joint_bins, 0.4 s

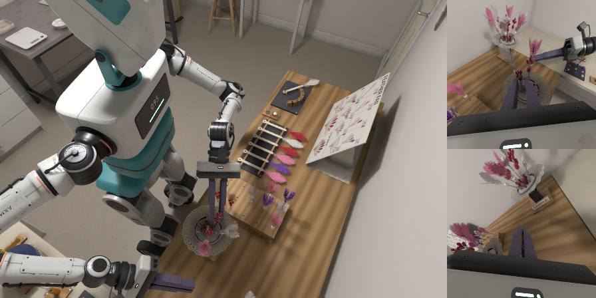R joints 79 118 -121 133 139 7 -12, 376 -398 136, 84 20 -50, -30 -59 -75, 4. L joints 56 11 -67 110 53 -61 27, 396 -194 201, 19 -78 -60, -88 -40 24, 18. Torso joints 372. Base. Camera 516 -488 1006, -18 55 -82, 96 29 -1

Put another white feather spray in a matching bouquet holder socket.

128 128 128 128 128 128 128 14 134 163 148 163 156 118 122 36 128 128 128 128
